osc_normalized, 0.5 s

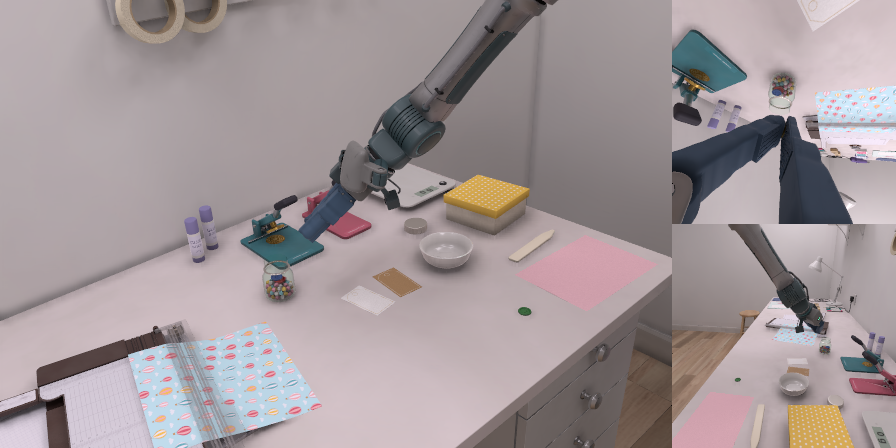R 688 502 132, 45 57 -69, -73 68 8, 2. Camera -76 1008 630, 71 -52 -47, -62 -78 -8

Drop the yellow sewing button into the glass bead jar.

[0.257, 0.270, -0.190, 0.006, -0.026, 0.005, 1.00]
